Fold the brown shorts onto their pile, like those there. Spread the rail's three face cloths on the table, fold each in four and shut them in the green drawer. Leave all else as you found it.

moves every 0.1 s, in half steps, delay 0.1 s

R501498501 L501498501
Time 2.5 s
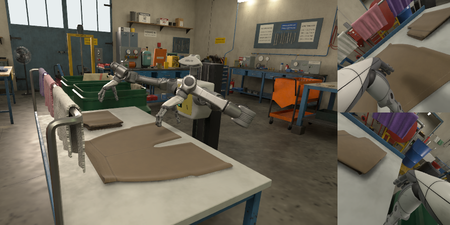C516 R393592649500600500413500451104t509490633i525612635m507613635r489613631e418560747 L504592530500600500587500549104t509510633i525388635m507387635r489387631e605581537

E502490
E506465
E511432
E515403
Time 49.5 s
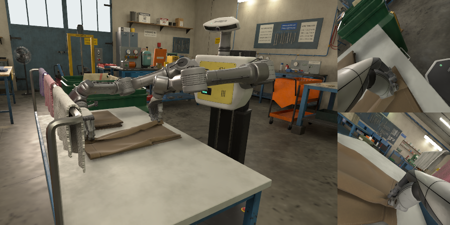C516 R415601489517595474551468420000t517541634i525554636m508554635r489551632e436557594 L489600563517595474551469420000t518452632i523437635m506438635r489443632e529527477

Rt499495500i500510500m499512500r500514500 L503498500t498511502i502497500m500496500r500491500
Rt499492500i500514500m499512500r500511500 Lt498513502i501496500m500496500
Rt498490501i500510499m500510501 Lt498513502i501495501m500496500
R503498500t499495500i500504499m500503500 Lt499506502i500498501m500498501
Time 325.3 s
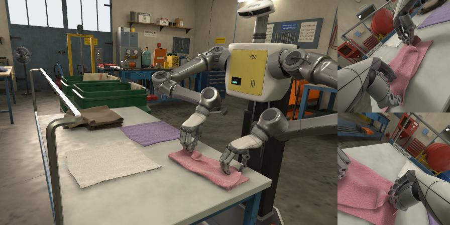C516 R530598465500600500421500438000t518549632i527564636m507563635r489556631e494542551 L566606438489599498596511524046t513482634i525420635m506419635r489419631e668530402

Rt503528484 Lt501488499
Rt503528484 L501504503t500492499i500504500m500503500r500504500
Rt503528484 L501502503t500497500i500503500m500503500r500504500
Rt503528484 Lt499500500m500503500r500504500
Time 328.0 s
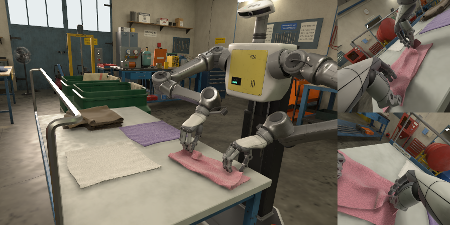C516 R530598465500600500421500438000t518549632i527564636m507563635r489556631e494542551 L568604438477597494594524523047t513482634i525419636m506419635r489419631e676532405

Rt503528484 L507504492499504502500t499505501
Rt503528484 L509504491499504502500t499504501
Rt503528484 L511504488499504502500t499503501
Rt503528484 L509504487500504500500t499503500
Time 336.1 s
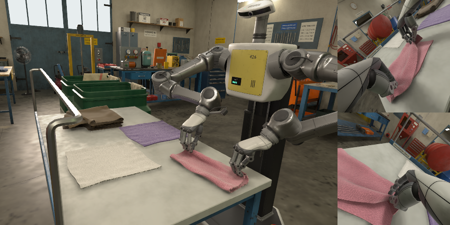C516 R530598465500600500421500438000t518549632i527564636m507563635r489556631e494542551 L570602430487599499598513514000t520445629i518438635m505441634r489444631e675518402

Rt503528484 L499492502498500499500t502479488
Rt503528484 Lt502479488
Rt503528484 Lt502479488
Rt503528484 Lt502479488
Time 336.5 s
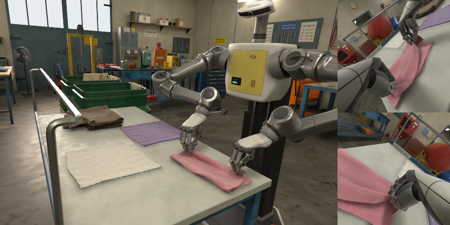C516 R530598465500600500421500438000t518549632i527564636m507563635r489556631e494542551 L570601429488599498598512514000t520445629i518438635m505441634r489444631e674517402

Rt503528484 L501496503t502479488
R499494502t503528484 L497492501t502479488
R497492501t503528484 L495486497t502479488
R496490500t503528484 L493482496501498498500t502479488
R496488500t503528484 L491480495t502479488
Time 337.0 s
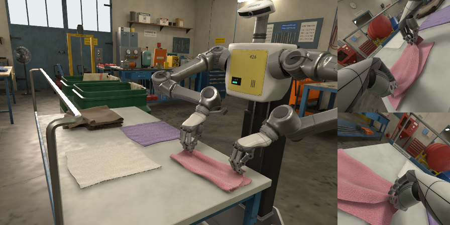C516 R529598465500600500421500438000t518549632i527564636m507563635r489556631e494542551 L569599429488599498598512514000t520445629i518438635m505441634r489444631e674516402

R494486499t503528484 L489478492t502479488
R493484496500498500500t503528484 L486476488t502479488
R491484495t503528484 L483476486t502479488
R489486494t503528484 L479476484499498497500t502479488
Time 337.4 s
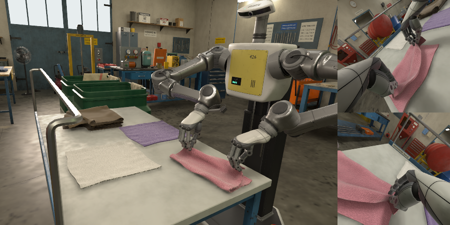C516 R528595464500600500422500438000t518549632i527564636m507563635r489556631e493539551 L566594426489599499598511515000t520445629i518438635m505441634r489444631e672512401

R488488493t503528484 L478478481t502479488
R486488492t503528484 L476478480t502479488
R486488492t503528484 L475480479500498500500t502479488
R486488492t503528484 L473482479t502479488
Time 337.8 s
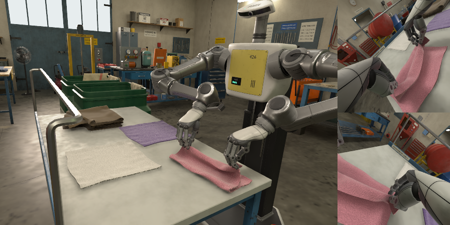C516 R525593462500600500422500438000t518549632i527564636m507563635r489556631e492538550 L561590422490600499598510516000t520445629i518438635m505441634r489444631e668509400

R486490492t503528484 L471484478t502479488
R486492492500498500500t503528484 L471486478498498499500t502479488
R486492492t503528484 L475488479t502479488
R487494495t503528484e496488498 L477492483t502479488
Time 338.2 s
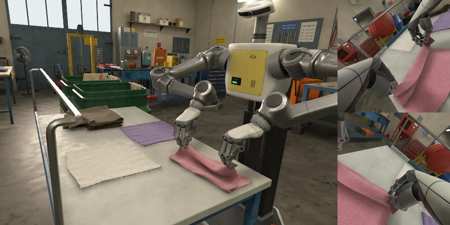C516 R522591460500600500422500437000t518549632i527564636m507563635r489556631e491536550 L555588417491600499598509517000t520445629i518438635m505441634r489444631e664508398

R488494496t503528484 L481492485500500500500t502479488
R492496498t503528484 L486494488t502479488
R501498503t503528484 L498498499t502479488
R509500509t503528484 L510500507500498500500t502479488e499494497
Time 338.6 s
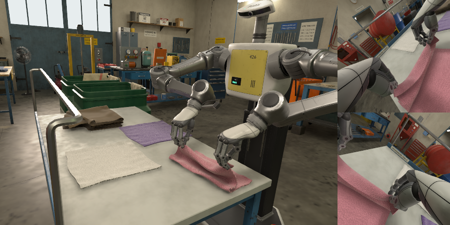C516 R520591459500600500422500437000t518549632i527564636m507563635r489556631e491535550 L552587413491600499598509517000t520445629i518438635m505441634r489444631e662508398

R516502513497500501500t503528484 L517502511t502479488e504496500
R516504516t503528484 L519504515t502479488
R518506517t503528484 L521510516t502479488
R518508517t503528484 L521510516499498497500t502479488
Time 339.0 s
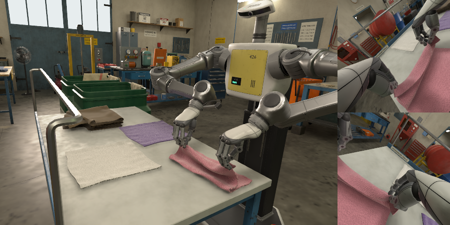C516 R522591460500600499422499437000t518549632i527564636m507563635r489556631e491536551 L555588415491600499598509518000t520445629i518438635m505441634r489444631e664507398

R520510518t503528484 L523514517t502479488
R520512518t503528484 L523516517t502479488
R520514518t503528484 L523518517t502479488
R518516517t503528484 L521520516500498500500t502479488
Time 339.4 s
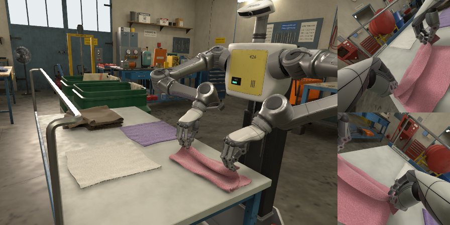C516 R527594464500600499422499437000t518549632i527564636m507563635r489556631e492540552 L560591418492600499598508519000t520445629i518438635m505441634r489444631e667510399

R516518516t503528484e505510498 L519522515t502479488
R515518515t503528484 L516524513t502479488
R514518512t503528484 L514524512t502479488
R512518511499500502500t503528484 L512524511501498498500t502479488
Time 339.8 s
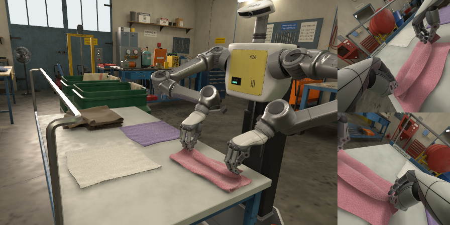C516 R530598467500600499422499437000t518549632i527564636m507563635r489556631e493542552 L563596421492600499598508520000t520445629i518438635m505441634r489444631e669513400

R510516510t503528484 L511522508t502479488
R507514508t503528484 L510520507t502479488
R505514507t503528484 L508516507t502479488
R503512506t503528484 L505512507t502479488
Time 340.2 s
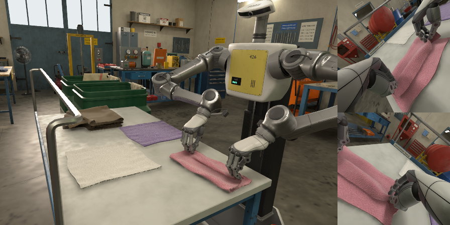C516 R532601468499600499422498437000t518549632i527564636m507563635r489556631e494545553 L565601422493600499598507521000t520445629i518438635m505443633r489444631e669517400

Rt503528484 L503506506t502479488i503523490
Rt503528484 Lt502479488
R501498503t503528484 Lt498512506i505502500m501495504r500502500
Rt503528484 Lt498510506i497503500m501497504r500504500
